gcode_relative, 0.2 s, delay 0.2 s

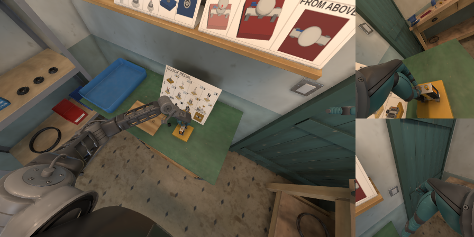R 539 -258 612, 49 29 -82, 50 -87 0, 96, tips 15 -12 123, 21 106 124, 4 106 125, -13 107 122. L 491 150 145, 1 1 -100, -40 92 1, 2, tips 16 -34 124, 16 -59 124, 7 -44 67, -10 -40 59. Base. Head 31 64. Camera 213 32 846, 38 22 -90, 51 -86 0

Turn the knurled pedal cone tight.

T2 G91 G1 X0.9 Y-0.4 Z0.1 A0.1 B-0.4 C-24.3 S0.0
T2 M100 (thumb) -1.0 -0.9 -0.2
T2 M100 (middle) 0.1 -1.1 -0.8
